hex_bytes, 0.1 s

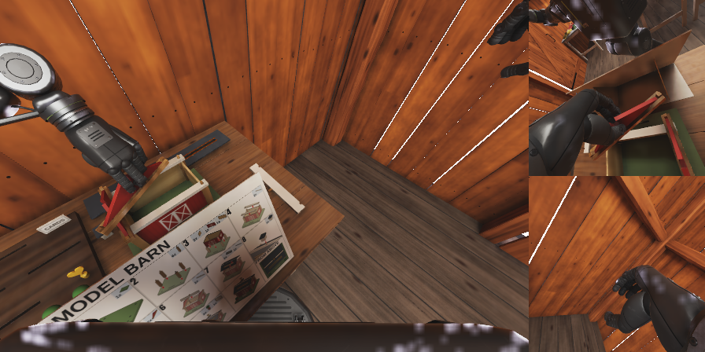R 371 132 336, -9 86 50, -15 -50 85, 40, tips 15 20 124, 21 74 125, 4 74 125, -12 75 122, -27 77 109. L -291 354 248, -5 100 1, -86 -5 50, 2, tips 17 -41 124, 22 -59 124, 3 -56 121, -10 -40 66, -22 -39 60. Base. Head 0 52. Camera 1423, 0 80 60, 100 0 0

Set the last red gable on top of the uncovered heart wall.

8008048038008008009608008008008008008008008008008008008008008008007FC804804800800800FFF8008008008008008008008008008008008008008008007F17FC7DD800800
